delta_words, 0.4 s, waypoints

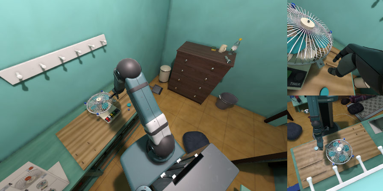R -259 720 588, 0 100 0, -56 -1 83, 14, tips 15 27 124, 15 67 125, 6 44 73. Base. Camera 1666, 0 77 64, 100 0 0

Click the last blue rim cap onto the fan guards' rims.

R right 117 down 106 near 53 cw 8 close 1t499500500i500500500m500499501 B500500500
